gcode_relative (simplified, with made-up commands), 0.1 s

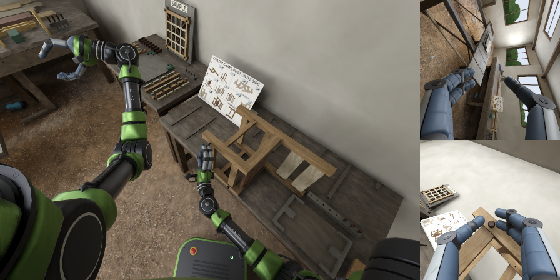R 494 89 1067, 82 8 57, -47 -49 74, 18, tips 0 -18 145, 12 17 147, -12 17 146. L 566 598 1362, -40 87 -27, 12 34 93, 51, tips 0 35 145, 12 -34 146, -12 -34 147. Base. Head 8 55. Camera 105 12 1700, 56 8 -82, 14 -99 0

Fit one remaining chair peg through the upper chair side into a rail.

T1 G91 G1 X-3.4 Y-1.4 Z2.8 A-0.5 B-0.6 C-0.8 S18.2
T2 G91 G1 X0.0 Y0.0 Z0.0 A0.0 B0.0 C0.0 S51.9
